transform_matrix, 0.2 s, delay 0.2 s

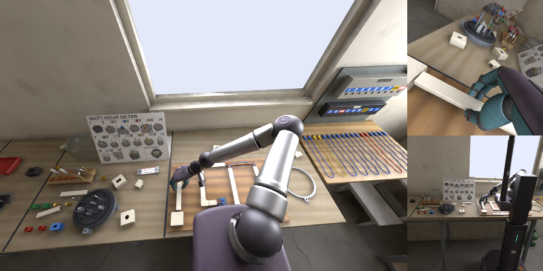R 307 255 898, -19 18 -97, -1 98 18, 18, tips 15 31 125, 24 64 125, 6 64 125, -10 43 56, -22 42 51. Base. Head -4 51. Camera 19 148 1672, 63 -4 -77, -7 -100 0
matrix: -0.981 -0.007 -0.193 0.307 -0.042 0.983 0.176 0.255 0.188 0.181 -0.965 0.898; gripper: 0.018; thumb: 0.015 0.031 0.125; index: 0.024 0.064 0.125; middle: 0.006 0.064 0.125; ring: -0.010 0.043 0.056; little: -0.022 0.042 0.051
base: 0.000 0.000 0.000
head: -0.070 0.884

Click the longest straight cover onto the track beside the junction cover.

matrix: -0.982 -0.009 -0.191 0.303 -0.043 0.983 0.176 0.259 0.187 0.181 -0.966 0.889; gripper: 0.004; thumb: 0.016 0.051 0.118; index: 0.022 0.055 0.123; middle: 0.006 0.053 0.120; ring: -0.010 0.043 0.055; little: -0.021 0.042 0.051
